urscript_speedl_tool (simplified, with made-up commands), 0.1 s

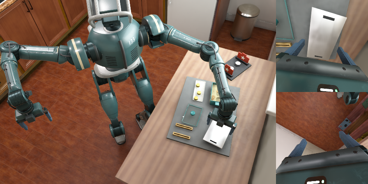R -569 992 595, 0 100 0, 93 0 37, 110. L 338 1149 619, 1 100 -1, 85 -1 -53, 110. Base. Camera 1221, -6 79 61, 100 8 0

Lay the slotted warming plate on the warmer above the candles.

right: speedl(in_tool([0.000, 0.000, 0.000, 0.00, 0.00, 0.00]), a=5)
right: rq_move(0)
left: speedl(in_tool([0.010, 0.002, 0.023, -0.35, -0.02, 0.01]), a=5)
left: rq_move(0)
set_base([0.000, 0.000, 0.00])
